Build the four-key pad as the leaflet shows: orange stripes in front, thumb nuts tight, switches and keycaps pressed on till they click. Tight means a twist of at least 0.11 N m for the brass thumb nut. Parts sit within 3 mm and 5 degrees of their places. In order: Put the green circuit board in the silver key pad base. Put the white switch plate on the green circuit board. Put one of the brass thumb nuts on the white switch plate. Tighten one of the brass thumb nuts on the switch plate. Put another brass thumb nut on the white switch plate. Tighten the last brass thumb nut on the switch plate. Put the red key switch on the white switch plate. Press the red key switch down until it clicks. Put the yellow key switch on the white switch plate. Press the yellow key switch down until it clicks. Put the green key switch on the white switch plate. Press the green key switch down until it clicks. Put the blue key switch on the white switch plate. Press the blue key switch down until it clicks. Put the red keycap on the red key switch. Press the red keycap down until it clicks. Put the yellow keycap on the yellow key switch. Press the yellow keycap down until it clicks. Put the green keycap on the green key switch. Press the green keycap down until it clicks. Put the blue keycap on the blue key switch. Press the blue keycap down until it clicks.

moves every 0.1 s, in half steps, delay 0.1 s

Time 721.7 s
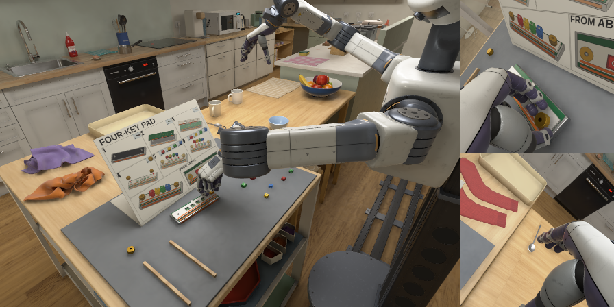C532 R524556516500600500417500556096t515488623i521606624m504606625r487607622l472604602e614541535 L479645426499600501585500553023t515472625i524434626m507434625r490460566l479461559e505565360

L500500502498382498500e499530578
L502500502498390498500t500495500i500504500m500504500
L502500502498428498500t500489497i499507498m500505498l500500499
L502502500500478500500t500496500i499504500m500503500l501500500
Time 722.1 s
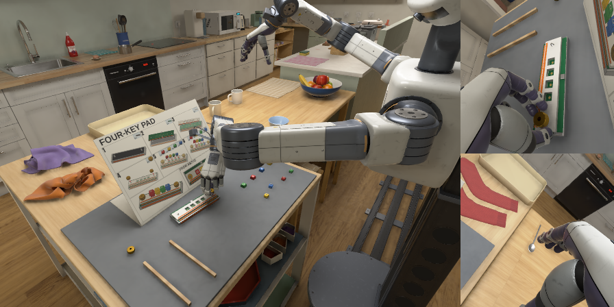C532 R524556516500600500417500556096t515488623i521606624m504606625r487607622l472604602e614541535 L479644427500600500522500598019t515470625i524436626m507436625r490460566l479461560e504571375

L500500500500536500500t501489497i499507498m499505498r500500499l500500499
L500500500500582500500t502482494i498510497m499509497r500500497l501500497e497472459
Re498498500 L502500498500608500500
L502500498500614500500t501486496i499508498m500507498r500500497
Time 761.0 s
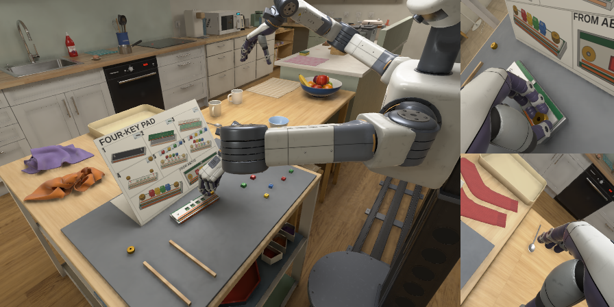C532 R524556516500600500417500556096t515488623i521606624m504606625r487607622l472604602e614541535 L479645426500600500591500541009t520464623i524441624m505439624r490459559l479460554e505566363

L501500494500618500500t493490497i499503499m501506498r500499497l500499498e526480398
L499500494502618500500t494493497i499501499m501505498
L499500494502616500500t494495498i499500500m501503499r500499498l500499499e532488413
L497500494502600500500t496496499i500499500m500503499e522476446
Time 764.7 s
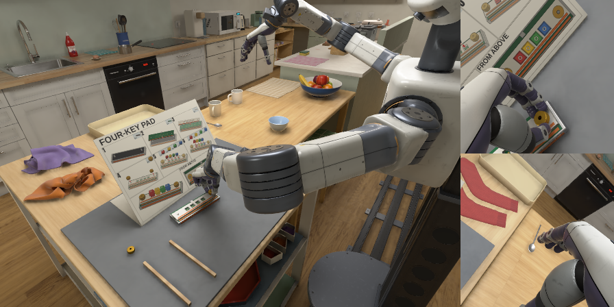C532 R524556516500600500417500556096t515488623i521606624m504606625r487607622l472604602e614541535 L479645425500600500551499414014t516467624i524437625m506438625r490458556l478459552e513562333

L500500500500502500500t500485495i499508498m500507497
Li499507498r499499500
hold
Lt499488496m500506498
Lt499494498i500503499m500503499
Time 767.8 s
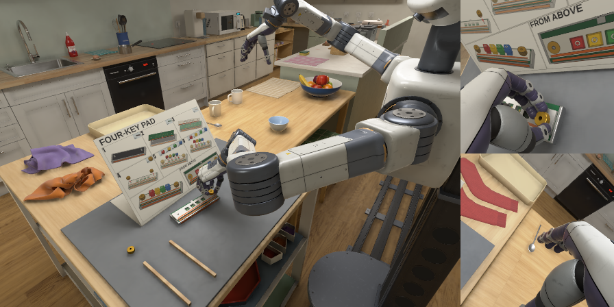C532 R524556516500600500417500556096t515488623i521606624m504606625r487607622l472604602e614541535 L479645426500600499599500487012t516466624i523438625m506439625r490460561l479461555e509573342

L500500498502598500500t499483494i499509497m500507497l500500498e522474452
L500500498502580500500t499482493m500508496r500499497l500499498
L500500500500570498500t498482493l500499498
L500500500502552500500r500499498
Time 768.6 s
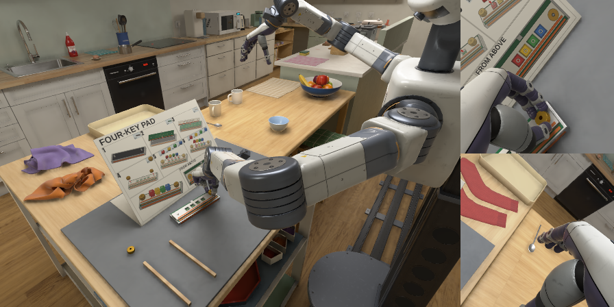C532 R524556516500600500417500556096t515488623i521606624m504606625r487607622l472604602e614540535 L479645425500600500549500413012t517466624i524438625m506440625r490459557l478459551e514567331

Lt497482494i498510497m500508497r499498499
hold
hold
L502500500t496483493m500508496
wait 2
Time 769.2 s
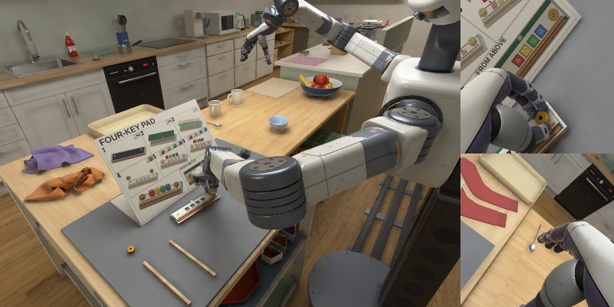C532 R524556516500600500417500556096t515488623i521606624m504606625r487607622l472604602e614540535 L479645425500600500549500413012t517465624i523438625m506439625r490457556l478458550e514567331

L502500500500498500500t497488496i499507498m500506498
L502500500500496500500t499496499i500502499m500502499
L502500500500490500500t500501500i500499500m500499500
L502500500500482500500t500503500i500496500m500497500
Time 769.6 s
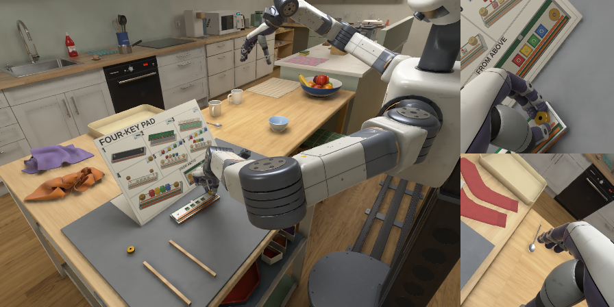C532 R524556516500600500417500556096t515488623i521606624m504606625r487607622l472604602e614540535 L479645425500600500550500414012t516466624i523438625m506439625r490457556l478458550e514567331

L502502500498458500500t500504500i500496500m500496500
L502502500498434500500
L500500502500418500500i500499500
L500498504502412500500m500499500
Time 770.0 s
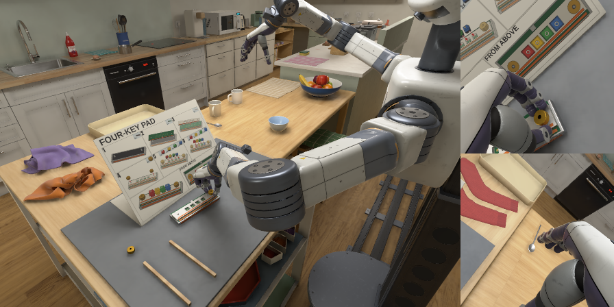C532 R524556516500600500417500556096t515488623i521606624m504606625r487607622l472604602e614540535 L480646425500600499572499431021t516470624i524434625m506435625r490457556l478458550e514569332

L500498502500408502500t500501500r500501501l500500501
L500500502498410502500t500502500r500502504l500501504
L500500502498438502500t499502500r500501503l501503504
L500500502500472500500r500502506l500501504
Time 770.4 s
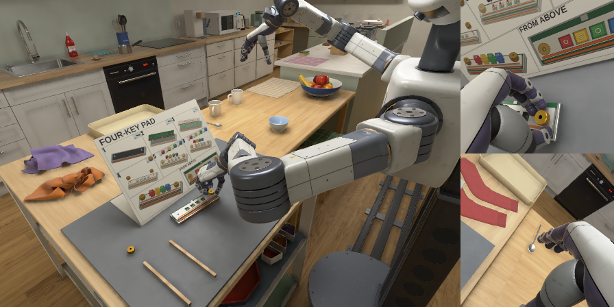C532 R524556516500600500417500556096t515488623i521606624m504606625r487607622l472604602e614540535 L480645425500600500599500486022t516471624i524433625m506434625r490458557l478459552e510573341

Lt499501500r500501504l500500502
Lt499498500i500503500m501503500r500501506l501500505
L500500500498500500500t500497500i500504500m501504500
Li500504500m500504500
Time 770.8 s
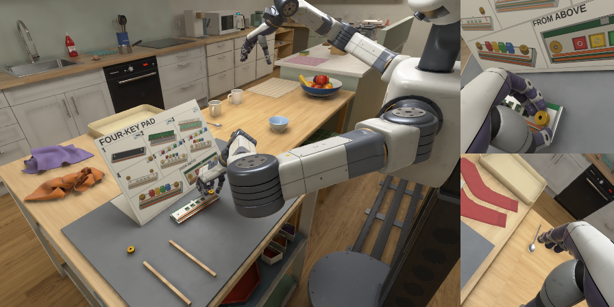C532 R524556516500600500417500556096t515488623i521606624m504606625r487607622l472604602e614540535 L480645426500600501600500499023t515472624i524434625m506434625r490459563l478460556e509574344

Lt500497500i500505500m500505500r500500501
Li500499500m500499500
Lt500498501i500499500m500499500
Li500501500m500501500
Lt500495499i499506499m500505499r500500499
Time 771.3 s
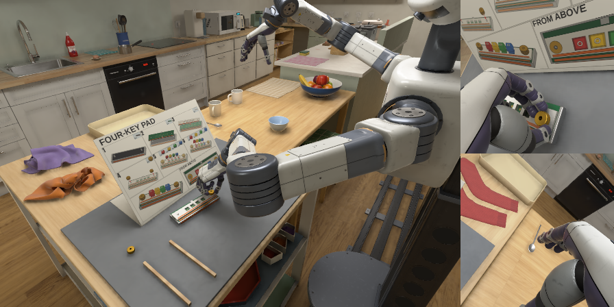C532 R524556516500600500417500556096t515488623i521606624m504606625r487607622l472604602e614540535 L480645426500600500600500499017t515468624i524436626m506436625r490460566l479461559e509574345

Lt501488496i499510498m499509497r500500497l500500497
Lt501487495i499510497m499509496
L500500500500502500500t501486495r500500497l501500497
L500500498500532500500t501489496i498507498m500506498r500500497l501499498
L500500498500568500500m500506498l501499498
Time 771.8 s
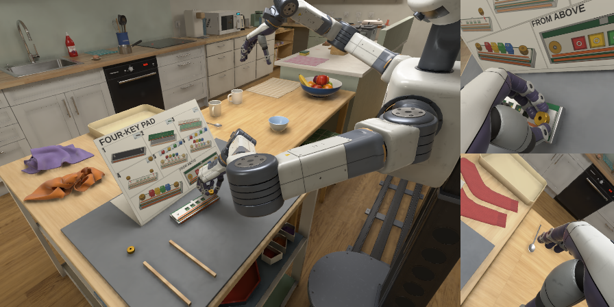C532 R524556516500600500417500556096t515488623i521606624m504606625r487607622l472604602e614540535 L479645426500600500600500496012t515466624i524439625m506439625r490460563l479461556e509574345

L500498496500592500500t500488496i498507498r500500497l500500498e526480433
L500500498502598498500t499486495i499509497m500507497l500500498
L502500500502590498500t498484494i498512496m500507497r500499497l500500498e517472462
L502500500502578500500l500499498
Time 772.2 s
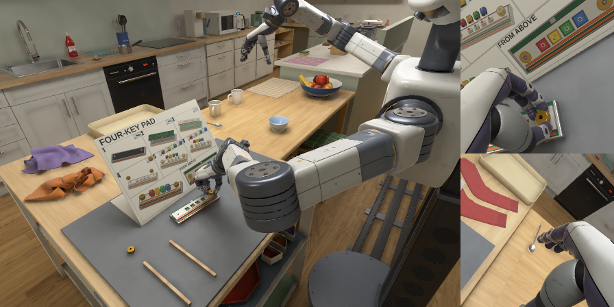C532 R524556516500600500417500556096t515488623i521606624m504606625r487607622l472604602e614540535 L479645425501600499579499439011t518465623i524437626m505441624r490460559l479460554e513571334

L502498500502568500500t497484494i498513495r500499498l500499498
L502498500502546500500r500499498
hold
Lt495485494m501507497r500499499l500499499
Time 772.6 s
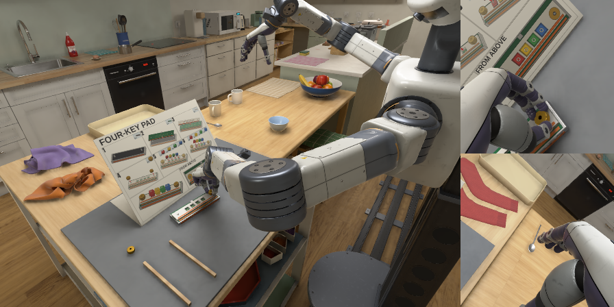C532 R524556516500600500417500557096t515488623i521606624m504606625r487607622l472604602e614541535 L479645425500600500550500413010t519465623i524438625m505441625r490458557l478459552e514568330

hold
hold
L502498500500498500500t497491497i499506498m500504498
L502498500500496500500t500499500i500501500m500501500
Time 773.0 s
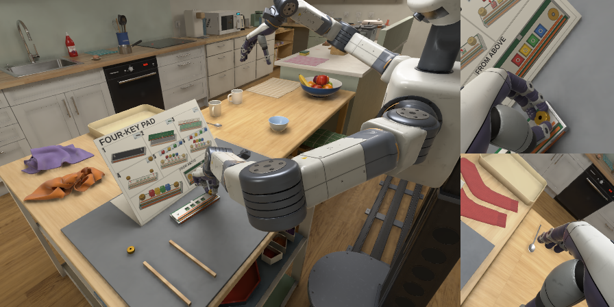C532 R524556516500600500417500556096t515488623i521606624m504606625r487607622l472604602e614541535 L479645425500600500549500413011t519465623i524439625m505440625r490458556l478458551e514568330

L502498500500492500500t500502500i500498500m500498500l500501500
L502500500500482500500t500504500i500496500m500496500
L504500502500458498500
L502500502500434500500
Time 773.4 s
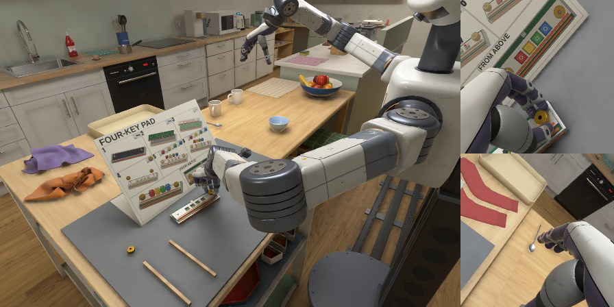C532 R524556516500600500417500556096t515488623i521606624m504606625r487607622l472604602e614541535 L479645425500600500558500418017t519468623i525435625m505437625r490458556l478459551e514568330

L500500502500418500500m500499500
L500498502500410500500
L500498502500408500500
L500500504498410502500t498501501m500498500r500501504l501500501
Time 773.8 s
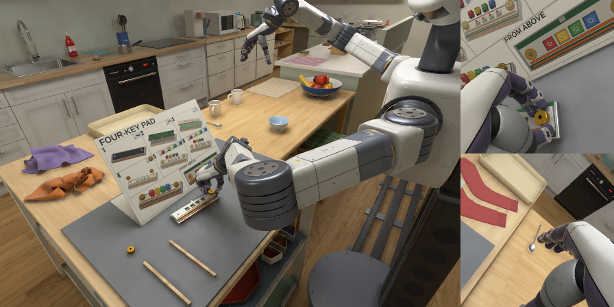C532 R524556516500600500417500556096t515488623i521606624m504606625r487607622l472604602e614541535 L480645425501600501593499463019t519469623i525434625m505436625r490458556l478459551e512572335

L500500502498436502500t498502501l501501505
Lt497503501i499499500m501498500r500501503l500501504
Lr500501505l500501503
Lt498497500i499504500m501503500r500501506l501501505
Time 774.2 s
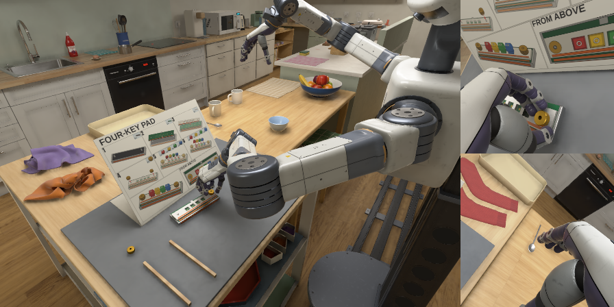C532 R524556516500600500417500556096t515488623i521606624m504606625r487607622l472604602e614541535 L480645426500600500600500498023t517472624i524433625m506434625r490459560l478460555e509575344

Lt499495500i500505500m500504500
L500500502500498500500i500505500m500504500
Lt500496500i500500499m500504500
L500500500500500500500t500498499i500503499m500501499
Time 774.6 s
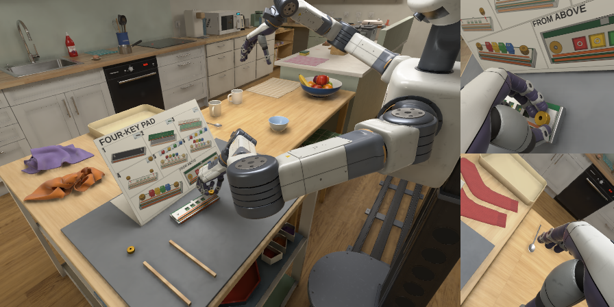C532 R524556516500600500417500556096t515488623i521606624m504606625r487607622l472604602e614541535 L480645426500600500600500499016t515468624i524437626m506437625r490460566l479461559e509575344

Lt501491497i499506498m500504498r500500498l500500498
L500500500500502500500t501487495i499509498m500506497r500500497
L500500500500532500500i499507498l501500497
L500500498500568500500t501487496i499507498m500506498r500500497e518482448
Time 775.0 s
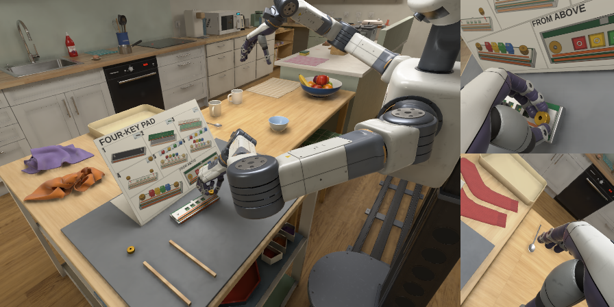C532 R524556516500600500417500556096t515488623i521606624m504606625r487607622l472604602e614541535 L480645426500600500600500496013t515466624i524438625m506438624r490460564l479461558e509575344

L500500498500592500500r500500497l501499497
L500500498500598498500t500486496i498508498m500506498
L500500500500590498500t498484495i498510497r500500497l500500498e519476456
L502500500502580500500t496483493i498512496m500507497r500500497l500500498
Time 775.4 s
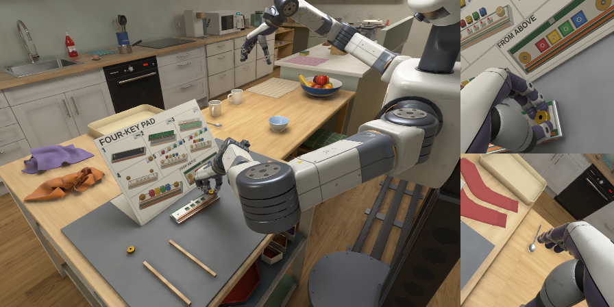C532 R524556516500600500417500556096t515488623i521606624m504606625r487607622l472604602e614541535 L479645425501600499579499439011t520465624i524437626m506439624r490460561l479460555e513572333

L502500500502568500500t494484494l500500498
L502500502502542500500t493484494r500499498l500499498
L502498502502518500500t492485494e498490504
hold
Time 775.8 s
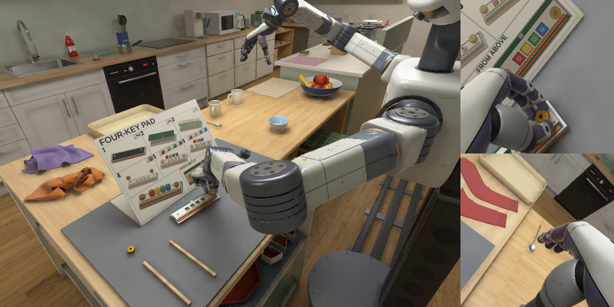C532 R524556516500600500417500556096t515488623i521606624m504606625r487607622l472604602e614540535 L479645425500600500550500413010t518464624i525437626m505441624r491460558l479460552e514568330

L504498504500502500500m501505498r499499499l500499499
hold
hold
L504498502500498500500t498491497i499506498m500502499
L504498502500496500500t500499500i499500500m499500500r501500500l500501500
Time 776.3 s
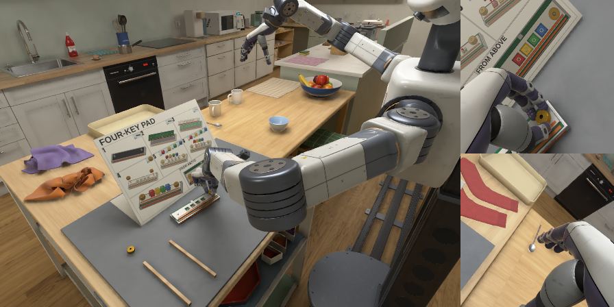C532 R524556516500600500417500556096t515488623i521606624m504606625r487607622l472604602e614540535 L479645425500600500549500413011t516465624i525437625m505441624r490459557l478459551e514567330

L504498502498490500500t500502500i500498500m500498500
L504500502498482500500t500504500i500496500m500495500
L506500503498458500500t500504500i500496500e500522504
L504500502500434500500i500498500m500497500
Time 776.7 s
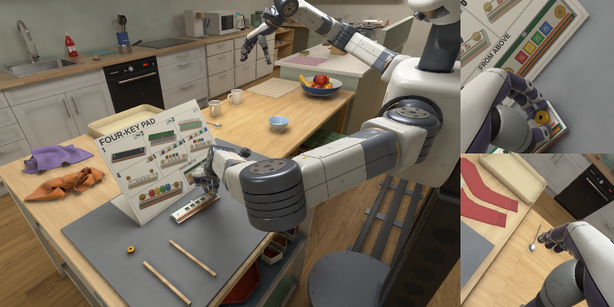C532 R524556516500600500417500556096t515488623i521606624m504606625r487607622l472604602e614540535 L479645425500600500558500418017t516468624i524434626m505438624r491459557l478459551e514568330

L500500502500416500500
L498500502500410500500
L500500502500408502500
L500500502500410502500t499502500m501499500r500502503l500500503
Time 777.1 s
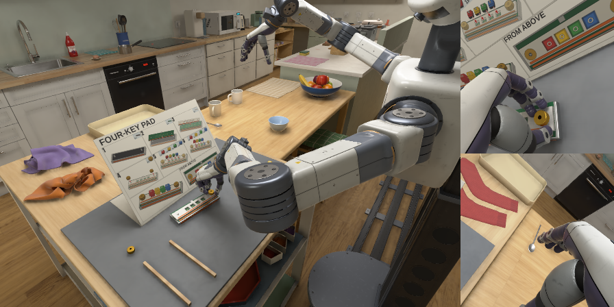C532 R524556516500600500417500556096t515488623i521606624m504606625r487607622l472604602e614541535 L480645425501600500593499463021t516470624i524433626m505436624r491459557l478459551e512573335

L500498502498436502500r500503503l500501503e479508556
L498498500498468502500
Lm500499501r499499504l500500502
Lt499498500i499505500m501502501r499499506l501501506
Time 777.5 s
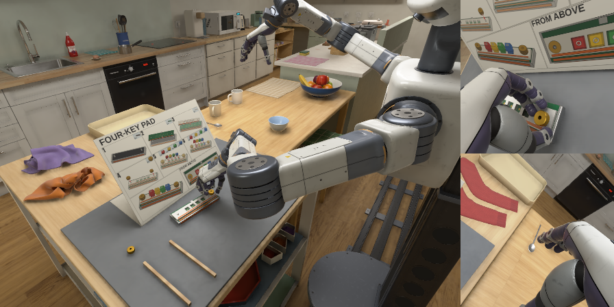C532 R524557516500600500417500556096t515488623i521606624m504606625r487607622l472604602e614541535 L480645426500600500600500499023t516472624i524433626m506435624r491461560l478460554e509575344

Lt499496501i499506500m501503501
Li499506500m500505500
Lt500496500i500501500m500505500
Lt500497499i500503499m500502499
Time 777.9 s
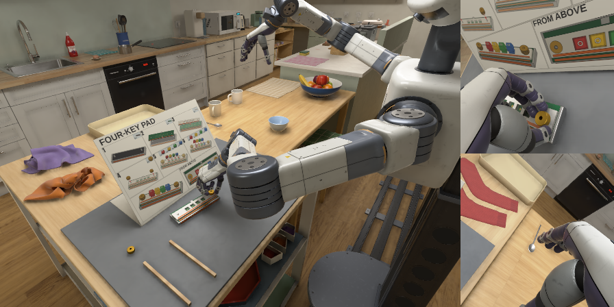C532 R524556516500600500417500556096t515488623i521606624m504606625r487607622l472604602e614541535 L479645426500600500600500499016t515469625i524437626m506438626r490460566l479461560e509575344

Lt501491497i499506498m500504498r500499498l500499498
L502500500500502500500t501486495i499509497m499506497r500500497l501500497
L500500500500532500500l501500497
L500500500500568500500t501487496i499510497m500508497r500500497l501500497
L500498498500592500500t501485495i498511497m500508497r500500497
L500500498500598498500t500483494l500500498e525478442
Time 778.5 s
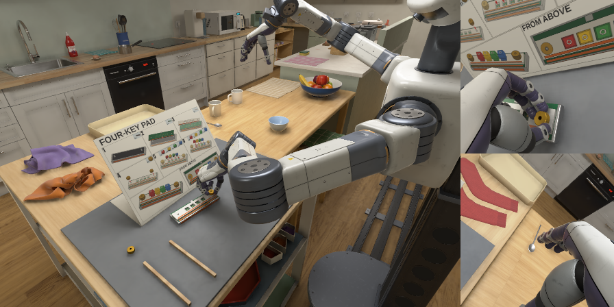C532 R524556516500600500417500556096t515488623i521606624m504606625r487607622l472604602e614541535 L479645426500600499597500477012t516466624i524439625m505440625r490460563l479461557e511574339

L502500500502592498500t500482494i497513496m500508497r500500497l500500498
L502500502502580500500t498482493i497514495m500506497l500500498e511474475
L502498502502568500500i498515495r500499497l500499498
L502498502502542500500t495483494l500499498
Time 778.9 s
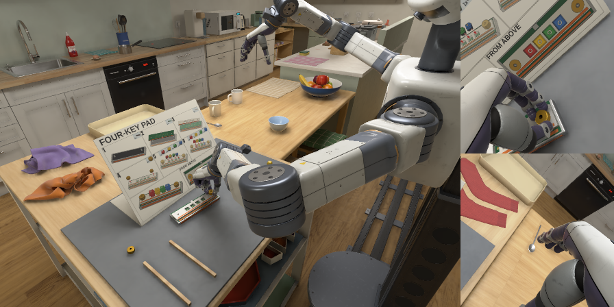C532 R524556516500600500417500556096t515488623i521606624m504606625r487607622l472604602e614540535 L479646425500600499564499424010t519465624i524437626m505441624r490460559l479461554e514570331

L502498502502518500500
hold
Lt496484494r500499499l500499499
Lt496485494i497513495m501504498
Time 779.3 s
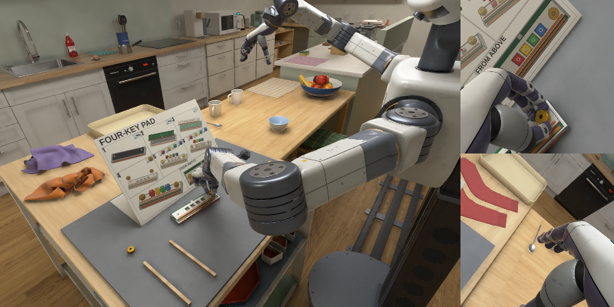C532 R524556516500600500417500556096t515488623i521606624m504606625r487607622l472604602e614540535 L479646425500600500549500413010t517465624i525438626m505442624r490459557l479460552e515569330

L504498502500498500500t498492497i498507498m501502499
L504498502500496500500t501500500i501500500m499500500r500501501l500501501
L504496502500492498500t501502500i500498500m500498500
L504496502500488498500t500504500i500496500m500495500
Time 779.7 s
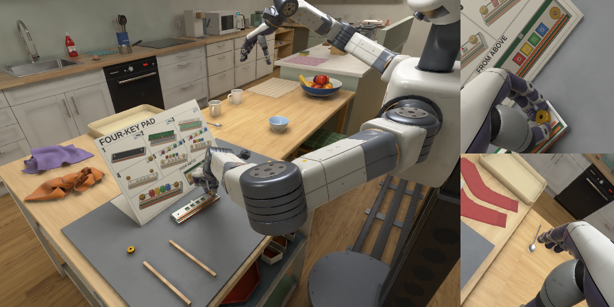C532 R524556516500600500417500556096t515488623i521606624m504606625r487607622l472604602e614540535 L479645425499600500551500414012t517467624i525437626m505442624r490459557l478459552e515569330

L502486500500488500500t499506500i499494499m501492500r500500502l500500502
L498470496498492500500t499506500i499496499m501492500r500500504l501502503
L480460480498488500500t499507501i499496500m501491501r500501504l501501505
L457464455500478500500t499505500m501495501e513482475
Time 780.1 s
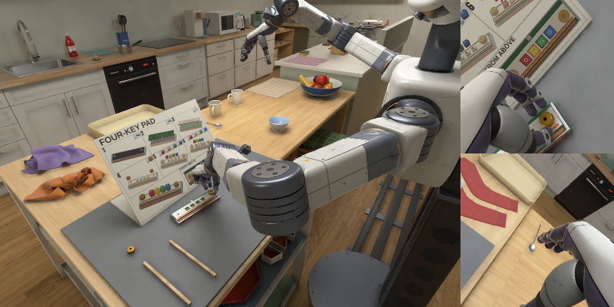C532 R524556516500600500417500556096t515488623i521606624m504606625r487607622l472604602e614540535 L479641425500600500557500418025t516473624i524431625m506433624r491460560l479461555e515568329

L437478434500468500500t499503500r500500502
L428490423500462500500r500500502l500500502
L427498421500460500500
L423500421500458500500r500500502l500500502
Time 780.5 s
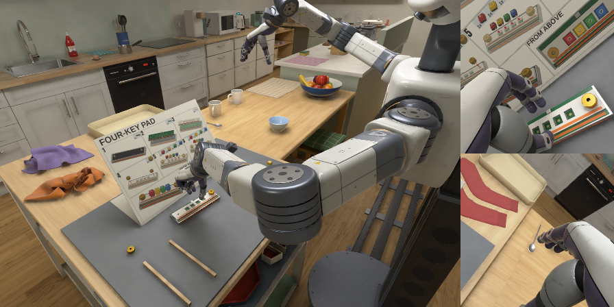C532 R524556516500600500417500556096t515488623i521606624m504606625r487607622l472604602e614540535 L466637411500600500574500433032t516477624i523430626m506429625r491461563l479461558e518566324

L424500423500460500500
L425502421498460500500
L423500419498460500500r499499501e500498498
L423498421500460502500e498494502
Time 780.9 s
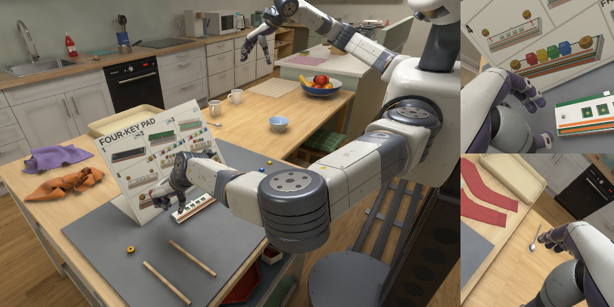C532 R524556516500600500417500556096t515488623i521606624m504606625r487607622l472604602e614540535 L450637395501600500590499457032t516477624i523430626m506429625r491460565l479461560e520567321

L425498421500460502500
L425502421498460500500r500500501
L428506425498462500500
L433516432500464502500
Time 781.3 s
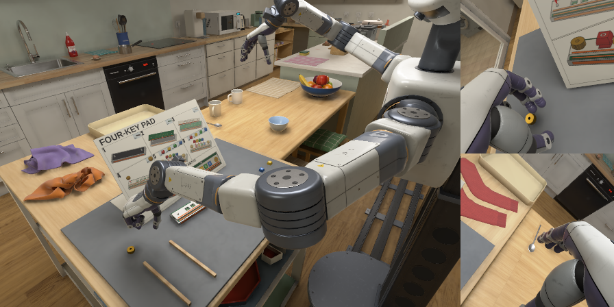C532 R524556516500600500417500556096t515488623i521606624m504606625r487607622l472604602e614540535 L434637379501600500599499484032t516477624i523430626m506429625r490460566l479461560e519567322

L452528448500472502500
L473536473
L491532491
L498518498498498500500
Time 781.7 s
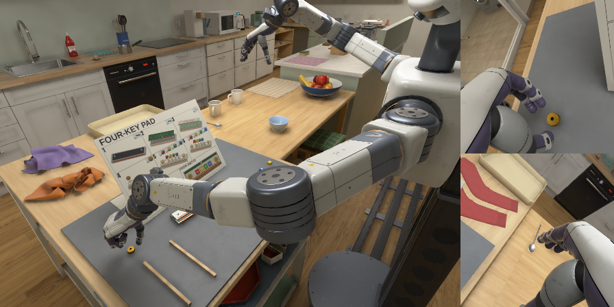C532 R524556516500600500417500556096t515488623i521606624m504606625r487607622l472604602e614540535 L426643370500600500600500499032t516477624i523430626m506429625r490460566l479461560e517569326

hold
hold
hold
L497512506
L493526509502500502500
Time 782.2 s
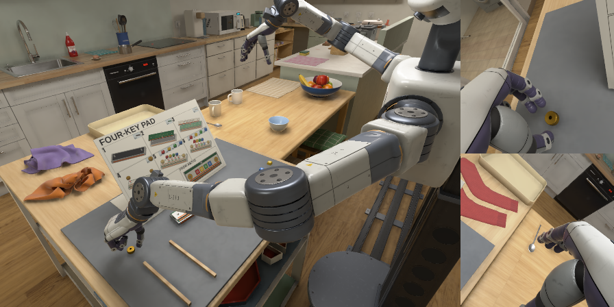C532 R524556516500600500417500556096t515488623i521606624m504606625r487607622l472604602e614540535 L426644370501600500600499500032t516477624i523430626m506429625r490460566l479461560e516570327

L495532507e490506515
L498528502500500500500
L500514500
hold
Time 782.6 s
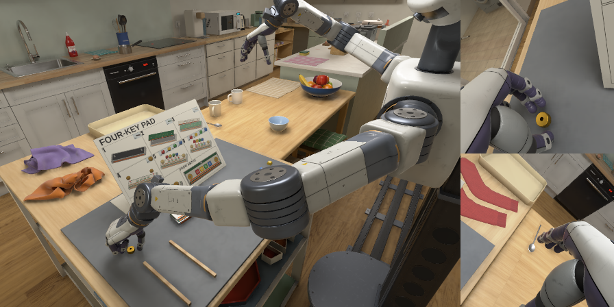C532 R524557516500600500417500556096t515488623i521606624m504606625r487607622l472604602e614541535 L425650371500600500600500500032t516477624i523430626m506429625r490460566l479461560e515571330

hold
L500502500t499496500i500506500m500505500
hold
Lt500496500i500507500m500505500
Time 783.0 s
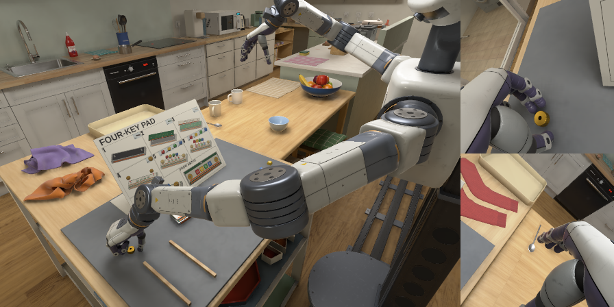C532 R524556516500600500417500556096t515488623i521606624m504606625r487607622l472604602e614541535 L425650371500600500600500500031t515476624i523430626m506430625r490460566l479461560e515571330

Lt500496500i500505500m500505500
Lt500496500m500504500
Lt500496500m500503500
Li500503499m500502499
